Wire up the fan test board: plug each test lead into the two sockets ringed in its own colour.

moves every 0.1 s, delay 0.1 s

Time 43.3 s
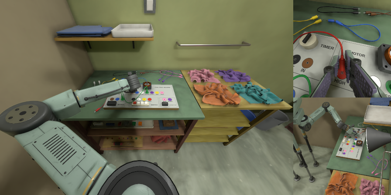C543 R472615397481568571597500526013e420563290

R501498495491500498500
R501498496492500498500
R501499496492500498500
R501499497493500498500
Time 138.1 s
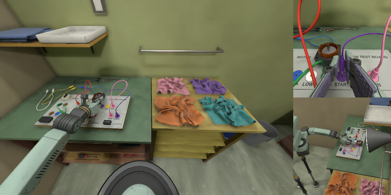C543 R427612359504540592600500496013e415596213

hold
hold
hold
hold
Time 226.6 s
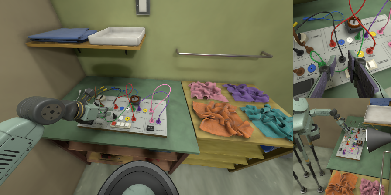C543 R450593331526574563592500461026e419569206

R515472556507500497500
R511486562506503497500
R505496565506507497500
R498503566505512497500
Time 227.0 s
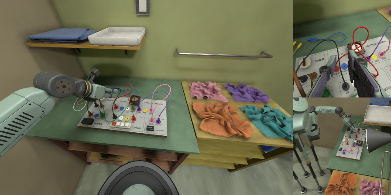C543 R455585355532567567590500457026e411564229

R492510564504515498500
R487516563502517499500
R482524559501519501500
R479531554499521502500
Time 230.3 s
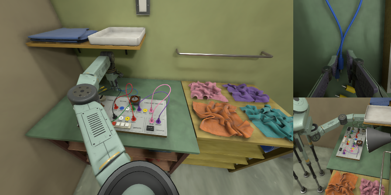C543 R439624408500600500474500403020e442569318

hold
hold
hold
R499502501
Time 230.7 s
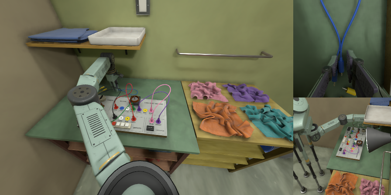C543 R439626408500600501474501404020e442569318

R499503502
hold
hold
hold
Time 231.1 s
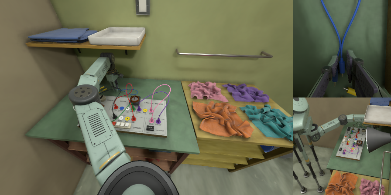C543 R438626409501600501473501404020e443570318

R499495501499500501506
R498489500
R492485494500499500500
R482486485
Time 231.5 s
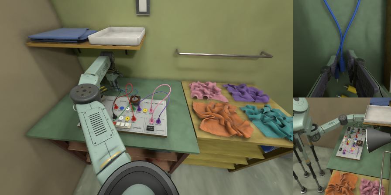C543 R438623409500600500473500404026e443568318

R471493476500499500500
R466499472499499500500
R471502477499498499500
R482501488499497499500
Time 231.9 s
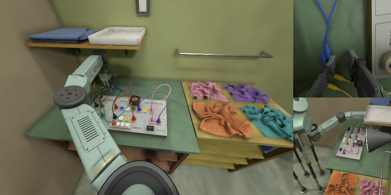C543 R428620401500600500475500403026e435566311

R506499507
R524497522499498500500
R531498526
R525499522500499501500
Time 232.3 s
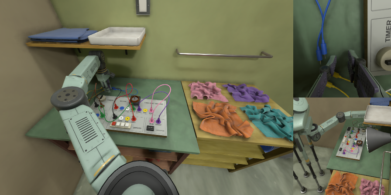C543 R428620402501600499478499402026e437567313

R518501515501499502500
R511503510
R506503505
R502502502500500500500
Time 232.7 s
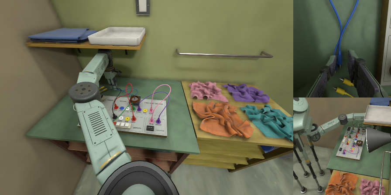C543 R436620408499600499479499402026e445567319

hold
hold
R502503499500499500494
R504507498500498499500
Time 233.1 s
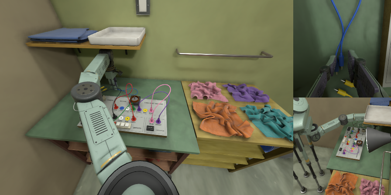C543 R437621409499600499479499402026e445567320

R503509497
R500509495
R497506492500502500500
R497503489500505500500
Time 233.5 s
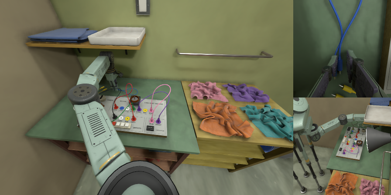C543 R437624407500600500480499402020e441569317

R496502488500506500500
R497499490501506500500
R498499494
hold
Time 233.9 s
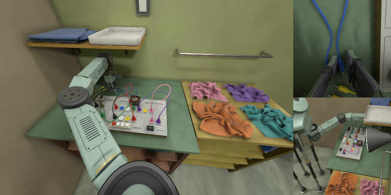C543 R436625403500600500473500404020e437568313

hold
hold
hold
R499502502499495500500
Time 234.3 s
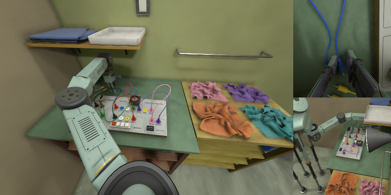C543 R436625403500600500473500404020e436568312

R497503503500490500500
R496504503500488500500
R496503502500490500500
R498501501500494500500
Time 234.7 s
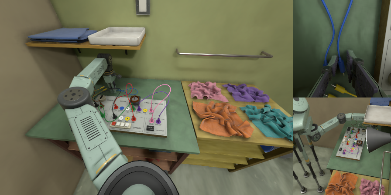C543 R435626404500600500485500401020e437569313

hold
hold
R500500500
R500500500500500500491
R499500500
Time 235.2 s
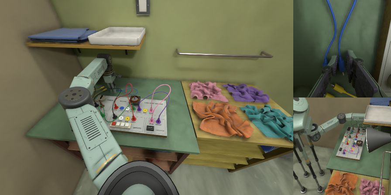C543 R435626404500600500489500401020e438569314

R498500501
hold
R500499500500500499500
R501493500500499497500
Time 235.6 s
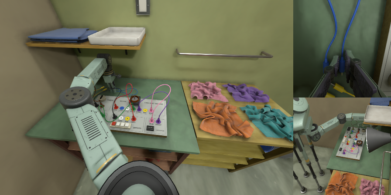C543 R434626404500600500489500401013e438569314

R502487501499497495500
R502486501499492491500
R501489501500486486500
R500491500501481482500
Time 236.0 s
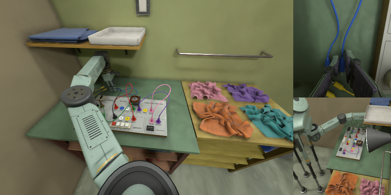C543 R435621404510599500497500400013e439569315

R501489500502477479500
R503486499504475477500
R506484498506474477500
R508481496509474478500
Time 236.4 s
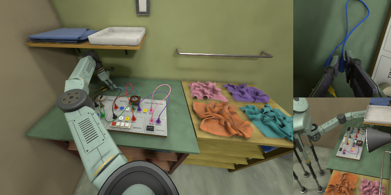C543 R436617404534594509525500403013e435571311

R511477494511473479500
R513472489513473480500e459515435
R516468484514472481500
R519464476513471486500
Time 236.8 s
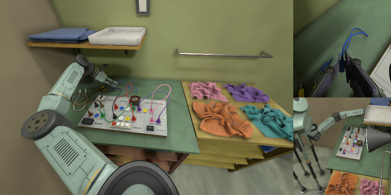C543 R440608402551577539560501420013e418578290

R522462469512469490500
R524463460509471494500
R524467453505472496500
R523477448501476498500
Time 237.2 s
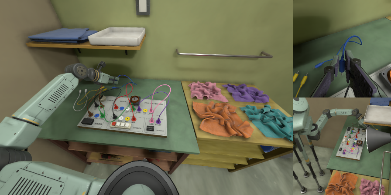C543 R448593390537561570588501453013e409572259

R522488443499480500500e515449444
R518497441493484501500e513472454
R515502441488487501500e507492465
R513515445486491502500e504500475
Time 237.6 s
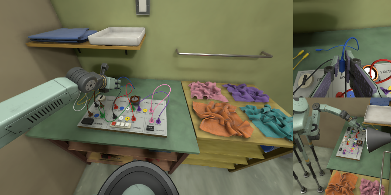C543 R457586367514562577598501482013e414551236

R512531454486495501500e504499483
R507544476494498500500e500507491
R502549499503500499500e493522500
R499543515510500499500e487536506
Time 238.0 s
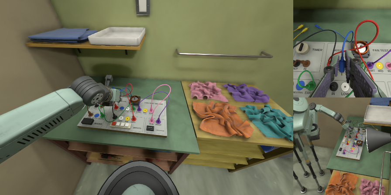C543 R462600349506572569600500491013e414554227

R498529523514500499500
R499518522513500499500
R498513516509500499500
R498507509
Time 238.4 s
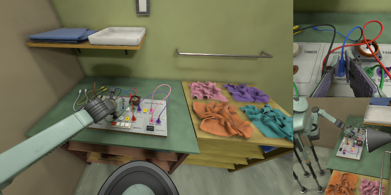C543 R461611356508561579600500491013e411568230

R498503503502500500500
hold
hold
hold
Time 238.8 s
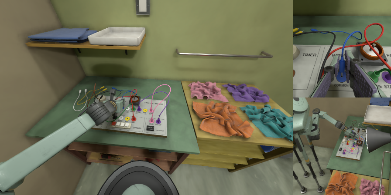C543 R461613358508557582600500491013e410573230

hold
hold
hold
hold
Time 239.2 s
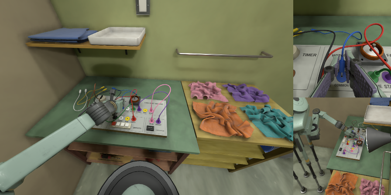C543 R461613358508557582600500491013e410573230

R500502501497500500500
R500503502495500501500
R501504502494500501500
R501504502494500500500
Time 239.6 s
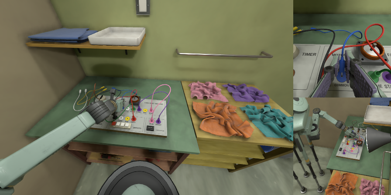C543 R461613359507560580600500491013e410571232

R500504501496500500500
R499503500
R500503500
hold
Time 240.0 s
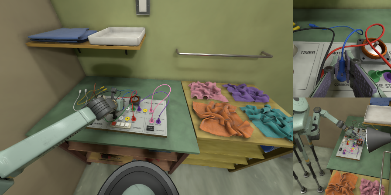C543 R461615359507564576600500491013e410567235

R500500499498500500500
R499499498495500500500
R499498497493500501500e504477506
R499498496492500501500
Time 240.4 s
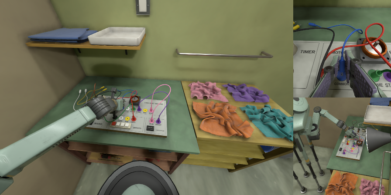C543 R461615359507566574600500491013e410565236

R499498495492500501500
R499498494491500501500
R500498495491500501500
R500499495492500501500
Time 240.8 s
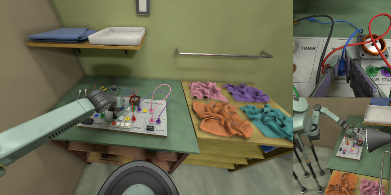C543 R460614357506576565600500491013e412555240

R500499496493500501500
R500500496494500501500e500497506
R500500498
hold
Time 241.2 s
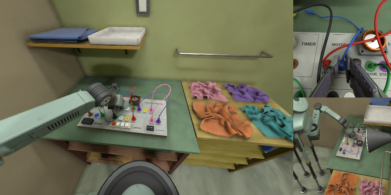C543 R460613355505581558600500491013e413552242

hold
hold
R500500500500500500494
R500501499501500499494
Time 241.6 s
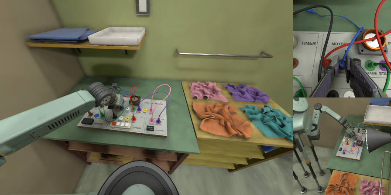C543 R460613355505582557600500491013e413553242

R499501499503500498494
R499503499
R499505499
R500507500
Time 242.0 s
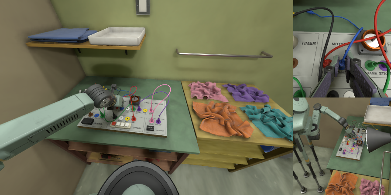C543 R460614355507580560600499490012e412555240

R500508500
R500508500
R500510500
R500511500
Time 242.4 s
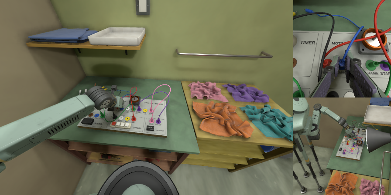C543 R460615355507580560600499490012e412556240

R500511500
R500512500
R500514500
R500515500
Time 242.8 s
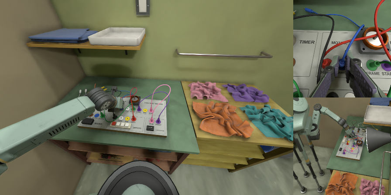C543 R460617355506579561600499490013e411557240

R500500501499500500500
hold
R500497500
R500497500
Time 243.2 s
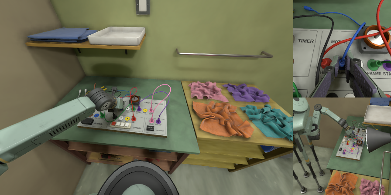C543 R460617355506580560600499490012e412556240

hold
hold
hold
R500500500500500500500
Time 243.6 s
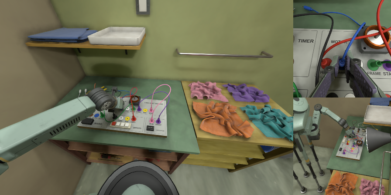C543 R460618355506580560600499490012e412557240

hold
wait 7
R500499500500500500514
R500498500
R500497499500500499500
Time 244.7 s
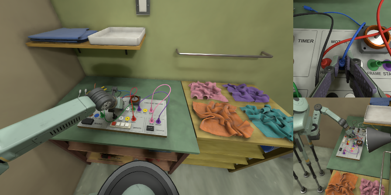C543 R460617355506580560600499490016e412556240

hold
hold
hold
R500500500
